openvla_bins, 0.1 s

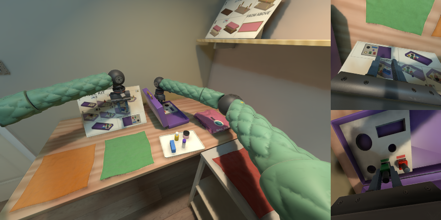R -44 -34 953, 0 84 55, 42 49 -76, 24. L -272 -3 723, -1 84 55, -95 17 -27, 32. Base. Camera 542, 0 -84 -54

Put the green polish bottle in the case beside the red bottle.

128 129 128 128 128 128 0 128 128 128 128 128 128 75 128 128 128
